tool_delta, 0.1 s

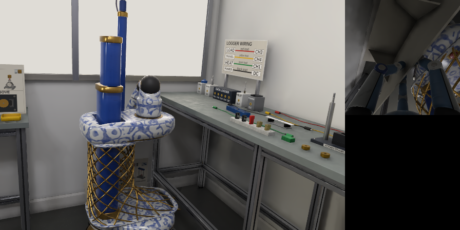R -318 804 1823, 0 100 -1, 44 -1 -90, 17, tips 0 0 143, 21 14 147, -21 14 147. Base. Camera 1190, 2 23 97, 100 -7 0

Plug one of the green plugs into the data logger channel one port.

R500500516500500500501t500514490i498489497m502490497 B500500500
